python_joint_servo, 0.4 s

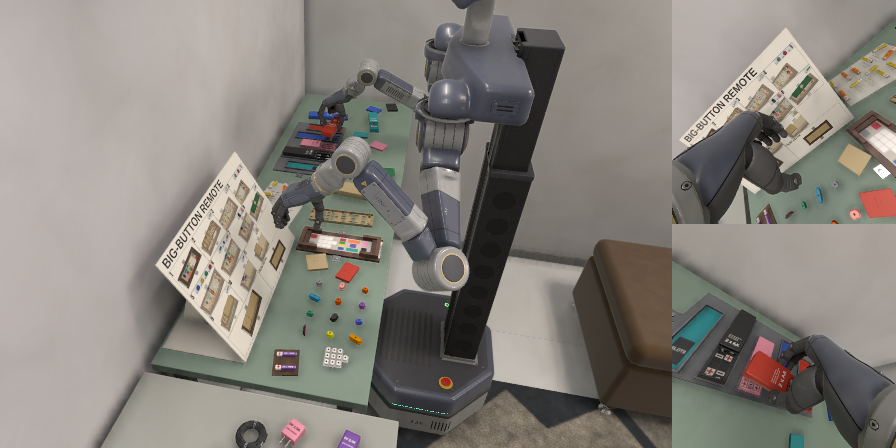R joints 89 38 -77 116 32 -81 15, 451 -363 96, 1 0 -100, 99 -16 1, 37, tips 16 20 125, 24 72 125, 6 72 125, -10 43 56, -22 42 51. L joints 93 51 -61 125 63 -94 5, 389 328 204, 1 0 -100, -99 10 -1, 60, tips 15 -9 124, 21 -84 126, 4 -84 125, -12 -85 122, -28 -87 109. Torso joints 576. Base. Camera 164 1177 915, 13 -76 -63, -98 -19 3
right.servo_j([1.559, 0.668, -1.348, 2.018, 0.553, -1.407, 0.262])
right.gripper.move(0.037)
right.move_thumb(0.016, 0.020, 0.125)
right.move_index(0.024, 0.072, 0.125)
right.move_middle(0.006, 0.072, 0.125)
right.move_ring(-0.010, 0.043, 0.056)
right.move_little(-0.022, 0.042, 0.051)
left.servo_j([1.629, 0.886, -1.063, 2.189, 1.095, -1.641, 0.085])
left.gripper.move(0.060)
left.move_thumb(0.015, -0.009, 0.124)
left.move_index(0.021, -0.084, 0.126)
left.move_middle(0.004, -0.084, 0.125)
left.move_ring(-0.012, -0.085, 0.122)
left.move_little(-0.028, -0.087, 0.109)
torso.move(0.576)
base.move(0.000, 0.000, 0.000)

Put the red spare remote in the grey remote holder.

right.servo_j([1.452, 0.662, -1.299, 1.969, 0.346, -1.483, 0.549])
right.gripper.move(0.022)
right.move_thumb(0.017, 0.038, 0.121)
right.move_index(0.024, 0.063, 0.124)
right.move_middle(0.006, 0.064, 0.123)
right.move_little(-0.021, 0.042, 0.051)
left.servo_j([1.631, 0.884, -1.064, 2.189, 1.095, -1.641, 0.083])
